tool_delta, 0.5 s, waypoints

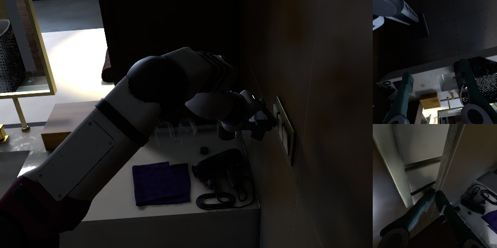R 154 505 764, 69 59 43, -67 74 6, 0. L -768 344 557, 0 100 0, -100 0 -3, 100. Camera 1754, -4 54 84, 100 7 0

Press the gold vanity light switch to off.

R500501499500500500500 L500498499500500500500
